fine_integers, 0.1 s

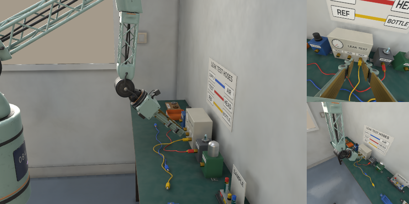R 762 320 95, 74 5 -67, 7 -100 1, 36. Base. Camera 506 -1045 708, 9 94 -32, 100 -10 1
76185,31990,9549,-28451,-1124,-12729,3633,0,0,0

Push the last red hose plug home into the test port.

75301,35004,9953,-27606,-3518,-12342,3631,1,0,-1
